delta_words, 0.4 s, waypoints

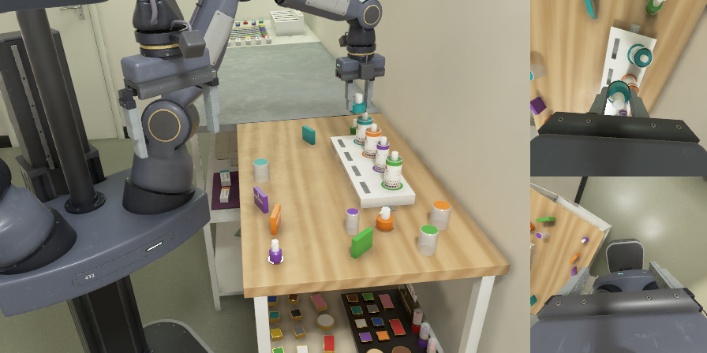R -140 254 603, 0 100 0, -77 0 -64, 110. L 217 401 1100, -1 100 -1, 98 1 22, 37. Base. Camera 564, -3 48 88, 100 5 0

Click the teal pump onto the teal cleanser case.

R right 0 L right 34 down 12 away 66 ccw 23 close 37 B500500500
